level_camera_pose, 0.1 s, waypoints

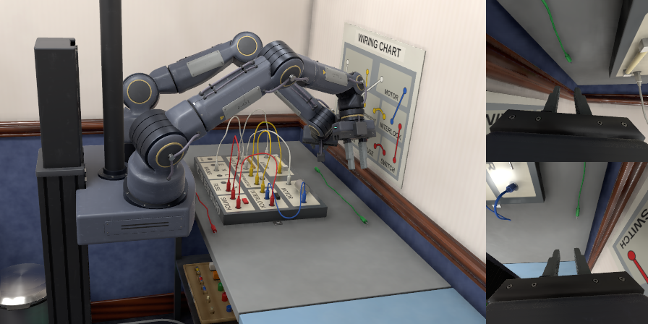R 350 572 1457, 14 89 -44, 95 1 32, 28. L 293 640 1789, 13 62 78, -99 0 16, 28. Base. Camera 750, 2 37 93, 100 -6 0
R587643614514589456595501532028 L573660697513562578401500516028 B500500500

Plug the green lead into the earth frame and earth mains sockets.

R591647612520586453592499539028 L573664695515559580402501517028 B500501500
